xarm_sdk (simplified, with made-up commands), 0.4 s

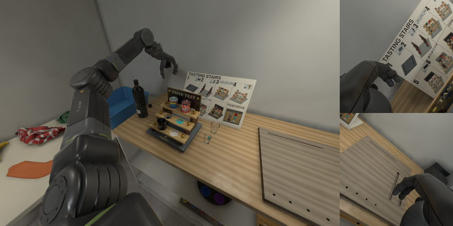R 400 -299 234, 8 2 -100, 96 26 9, 61, tips 14 9 124, 24 85 126, 6 85 125, -10 40 66, -21 39 60. L 536 553 301, 12 4 -99, -97 20 -11, 62, tips 15 -8 124, 24 -85 125, 6 -85 125, -10 -40 66, -21 -40 60. Base. Head 46 34. Camera 75 64 512, 55 59 -59, 72 -70 -3
right.set_servo_cartesian([399.6, -298.9, 234.3, 175.0, 0.0, 104.9])
right.set_gripper_position(544)
right.move_thumb(14.5, 8.7, 124.4)
right.move_index(24.1, 85.1, 125.8)
right.move_middle(6.5, 85.2, 125.2)
right.move_ring(-9.8, 40.2, 66.1)
right.move_little(-21.4, 39.1, 59.8)
left.set_servo_cartesian([535.7, 553.4, 301.1, -173.4, 3.8, -100.9])
left.set_gripper_position(549)
left.move_thumb(14.8, -8.1, 124.3)
left.move_index(24.0, -85.0, 125.4)
left.move_middle(5.9, -85.1, 125.3)
left.move_ring(-10.1, -40.2, 66.1)
left.move_little(-21.2, -39.6, 59.6)
base.move(0.0, 0.0, 0.0)
head.move(45.8, 34.5)

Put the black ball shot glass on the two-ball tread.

right.set_servo_cartesian([399.4, -298.9, 234.4, 175.0, -0.1, 104.9])
right.set_gripper_position(546)
right.move_thumb(14.5, 8.2, 124.4)
right.move_index(24.1, 85.2, 125.8)
right.move_middle(6.4, 85.4, 125.2)
right.move_ring(-9.8, 40.2, 66.0)
right.move_little(-21.1, 39.2, 59.3)
left.set_servo_cartesian([560.8, 596.9, 272.4, -175.0, -4.1, -74.9])
left.set_gripper_position(547)
left.move_thumb(14.9, -8.1, 124.3)
left.move_index(24.0, -84.5, 125.3)
left.move_middle(5.8, -84.6, 125.2)
left.move_ring(-10.1, -40.0, 65.7)
left.move_little(-21.7, -39.6, 59.2)
